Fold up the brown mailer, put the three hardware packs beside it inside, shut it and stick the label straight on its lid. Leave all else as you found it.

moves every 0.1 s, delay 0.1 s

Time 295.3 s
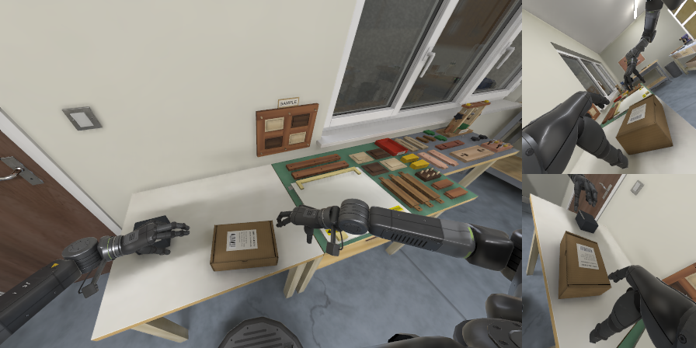C542 R532642330485598509414483548096t515488623i523604625m506607626r490540566l479539559e627580279 L432639318565571529435571471096t515512623i524394624m506394625r490459566l478461559e375597229

hold
hold
hold
hold
R500500500
R500501500
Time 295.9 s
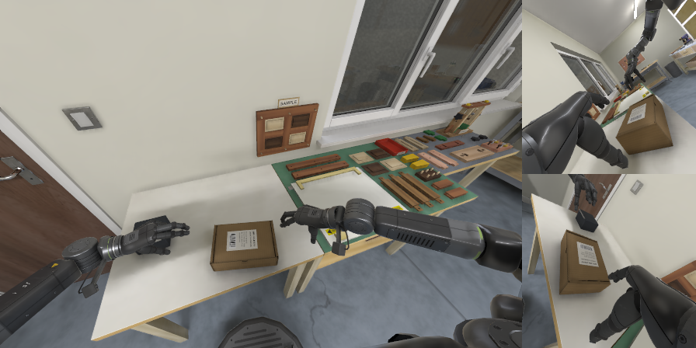C542 R534642329485599509414483548096t515488623i523604625m506607626r490540566l479539559e628579278 L432639318565571529435571471096t515512623i524394624m506394625r490459566l478461559e375597229

hold
hold
hold
hold
hold
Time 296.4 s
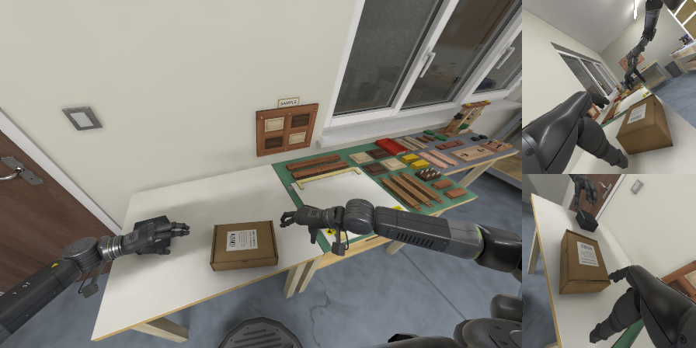C542 R534643330485599509414483548096t515488623i523604625m506607626r490540566l479539559e628579278 L432639318565571529435571471096t515512623i524394624m506394625r490459566l478461559e375597229

hold
hold
hold
hold
hold
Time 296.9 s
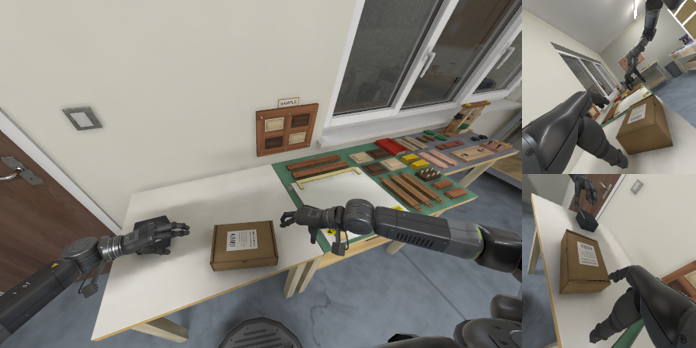C542 R533643330485599509414483548096t515488623i523604625m506607626r490540566l479539559e628579278 L432639318565571529435571471096t515512623i524394624m506394625r490459566l478461559e375597229

done
